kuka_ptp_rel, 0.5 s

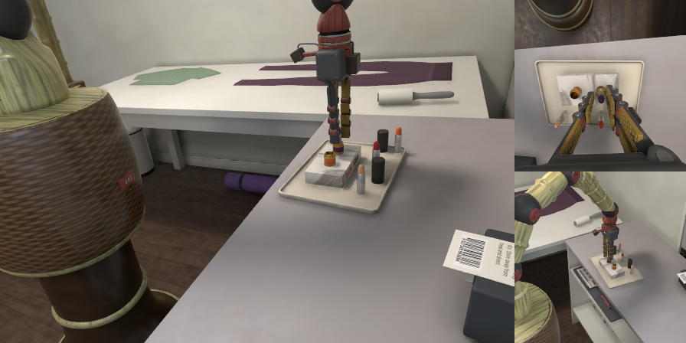R joints -9 36 27 77 0 39 27, 676 106 84, 1 -1 -100, 30 95 0, 26. Torso joints 237. Camera 671 -639 384, -22 86 -46, 98 18 -12

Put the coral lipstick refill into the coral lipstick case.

PTP_REL {A1 -0.06, A2 -1.27, A3 -0.53, A4 0.38, A5 -0.07, A6 1.44, A7 1.11}
GRIP(27.9)
